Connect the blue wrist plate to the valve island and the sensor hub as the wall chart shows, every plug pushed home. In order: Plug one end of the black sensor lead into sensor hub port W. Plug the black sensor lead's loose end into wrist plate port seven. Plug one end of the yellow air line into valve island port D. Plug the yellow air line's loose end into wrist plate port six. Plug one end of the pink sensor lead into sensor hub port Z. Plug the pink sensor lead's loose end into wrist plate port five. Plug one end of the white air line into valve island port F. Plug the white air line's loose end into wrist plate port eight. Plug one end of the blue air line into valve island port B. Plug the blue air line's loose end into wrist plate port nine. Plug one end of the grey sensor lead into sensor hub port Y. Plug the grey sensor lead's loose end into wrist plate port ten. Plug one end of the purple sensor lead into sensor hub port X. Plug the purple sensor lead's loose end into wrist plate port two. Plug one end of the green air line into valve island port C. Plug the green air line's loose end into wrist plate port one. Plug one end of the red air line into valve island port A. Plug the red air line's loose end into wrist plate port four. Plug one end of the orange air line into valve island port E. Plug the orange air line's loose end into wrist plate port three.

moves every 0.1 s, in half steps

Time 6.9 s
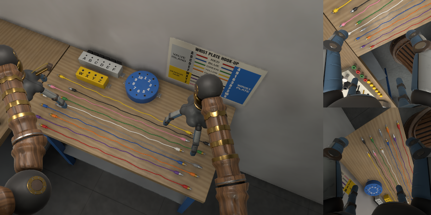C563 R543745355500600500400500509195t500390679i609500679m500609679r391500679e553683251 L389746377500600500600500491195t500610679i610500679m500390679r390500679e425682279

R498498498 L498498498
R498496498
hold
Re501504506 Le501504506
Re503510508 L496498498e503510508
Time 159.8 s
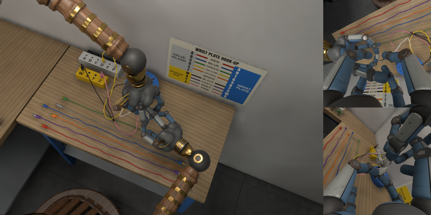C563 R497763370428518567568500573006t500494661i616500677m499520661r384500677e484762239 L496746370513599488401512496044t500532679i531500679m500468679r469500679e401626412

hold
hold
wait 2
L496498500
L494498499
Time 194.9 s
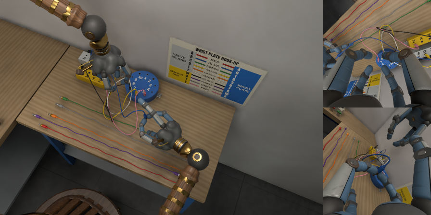C563 R496763371428517567568500573006t500488662i617500677m500514663r373500673e491759235 L466744401515598490402516511043t500531679i532500679m500469678r468500679e364621420

L560492420496482504500e564530502
L561494423496484504500
L563498427496488504500
L567502429498492502500e584516484
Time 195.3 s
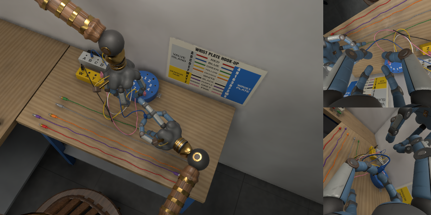C563 R496763371428517567568500573006t500488662i617500677m500514663r373500673e491759235 L480743384513599489401513499043t500532679i532500679m500469678r468500679e380626419

L568504432498492500500e581516481
L559506445e571520482
L547506459498498500500e556518484
L531506473
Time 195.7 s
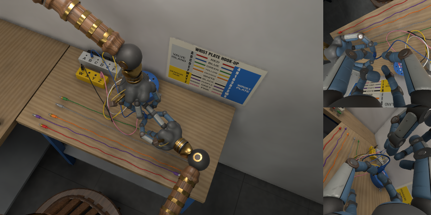C563 R496763371428517567568500573006t500488662i617500677m500514663r373500673e491759235 L493745373512599488401512496043t500531679i532500679m500469678r468500679e396628415

L518504484
L507500491
hold
L496498500
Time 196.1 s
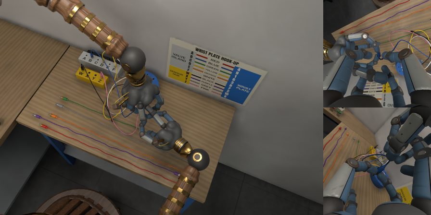C563 R496763371428517567568500573006t500488662i617500677m500514663r373500672e491759235 L495746371513598488401512496043t500532679i532500679m500469678r468500679e399630414

hold
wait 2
L496500500
L494500501
hold
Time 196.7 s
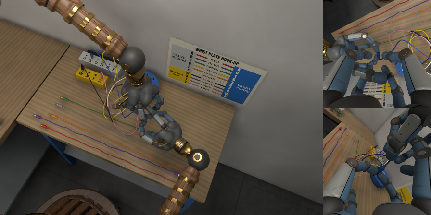C563 R496763371428517567568500573006t500488662i617500677m500514663r373500672e491759235 L495746372513598488401512496043t500532679i532500679m500469678r468500679e398630414

hold
Rt500510492i499500501m500485489
hold
L498508500
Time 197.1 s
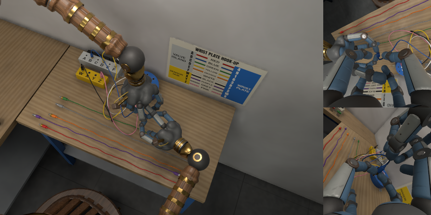C563 R496763371428517567568500573006t500488662i616500677m500514664r373500672e491759235 L495746372513598488401512496043t500532679i532500679m500469678r468500679e398630414

L500528498
L500542496t500496500i496500500m500503500r504500500e518530498
L500542498t500495500m500504500e516526498
L500532498500500498500t500495500i496500500r505500500
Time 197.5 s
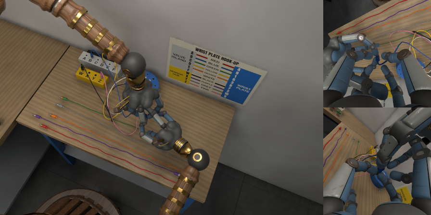C563 R496763371428517567568500573006t500488662i616500677m500514664r373500672e491759235 L495754372513598488401512496038t500528679i529500679m500471679r471500679e401635414

L498520498t500496500i495500500m500504500r505500500
L498510498t500497500m500504500
Lt500497498i496500498m500504498r504500498
Lt500499500i499500500m500500501r501500500
